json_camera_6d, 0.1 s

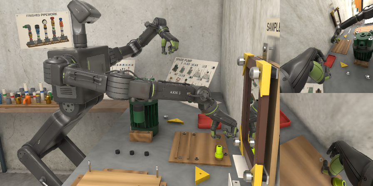R 331 185 991, 4 97 26, 100 -5 4, 12, tips 17 28 107, 17 66 108, 6 44 74, -10 40 66, -21 39 60. L 153 -206 1363, -4 100 1, -57 -3 82, 8, tips 18 -30 106, 18 -64 108, 6 -43 74, -10 -40 66, -22 -39 60. Base. Camera 487, -5 -97 -25
{"right": {"position": [0.331, 0.185, 0.991], "rotation": [-0.049, -0.255, 0.966, 0.998, -0.054, 0.036], "gripper": 0.012, "thumb": [0.017, 0.028, 0.107], "index": [0.017, 0.066, 0.108], "middle": [0.006, 0.044, 0.074], "ring": [-0.010, 0.040, 0.066], "little": [-0.021, 0.039, 0.060]}, "left": {"position": [0.153, -0.206, 1.363], "rotation": [-0.823, -0.025, -0.568, -0.567, -0.032, 0.823], "gripper": 0.008, "thumb": [0.018, -0.030, 0.106], "index": [0.018, -0.064, 0.108], "middle": [0.006, -0.043, 0.074], "ring": [-0.010, -0.040, 0.066], "little": [-0.022, -0.039, 0.060]}, "base": [0.000, 0.000, 0.000]}

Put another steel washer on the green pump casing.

{"right": {"position": [0.334, 0.194, 0.992], "rotation": [-0.046, -0.253, 0.966, 0.998, -0.059, 0.032], "gripper": 0.012, "thumb": [0.017, 0.028, 0.107], "index": [0.017, 0.066, 0.108], "middle": [0.006, 0.044, 0.074], "ring": [-0.010, 0.040, 0.066], "little": [-0.021, 0.039, 0.060]}, "left": {"position": [0.153, -0.206, 1.362], "rotation": [-0.823, -0.025, -0.568, -0.567, -0.032, 0.823], "gripper": 0.009, "thumb": [0.018, -0.030, 0.107], "index": [0.018, -0.064, 0.108], "middle": [0.006, -0.044, 0.074], "ring": [-0.010, -0.040, 0.066], "little": [-0.021, -0.039, 0.060]}, "base": [0.000, 0.000, 0.000]}
